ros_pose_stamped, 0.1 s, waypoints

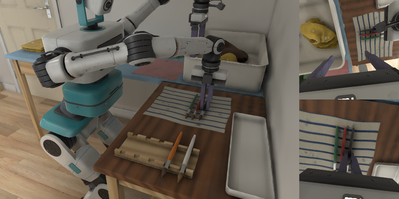R 531 53 17, 0 0 -100, 100 -6 0, 12. L 446 250 188, 0 0 -100, -7 -100 0, 128. Base. Camera 594 -775 516, -30 81 -50, 94 34 -1
right_pose: {position: {x: 0.5308, y: 0.0535, z: 0.0169}, orientation: {x: 0.729, y: 0.685, z: -0.001, w: 0.001}}
right_gripper: {position: 0.0120}
left_pose: {position: {x: 0.4457, y: 0.2498, z: 0.1876}, orientation: {x: 0.999, y: -0.036, z: -0.001, w: 0.001}}
left_gripper: {position: 0.1280}
base: {forward: 0.0000, left: 0.0000, turn_left: 0.000}

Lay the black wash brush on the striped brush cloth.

right_pose: {position: {x: 0.5219, y: 0.0545, z: 0.0169}, orientation: {x: 0.729, y: 0.684, z: -0.001, w: 0.000}}
right_gripper: {position: 0.0220}
left_pose: {position: {x: 0.4456, y: 0.2502, z: 0.1881}, orientation: {x: 0.999, y: -0.032, z: -0.001, w: 0.002}}
base: {forward: 0.0000, left: 0.0000, turn_left: -0.001}
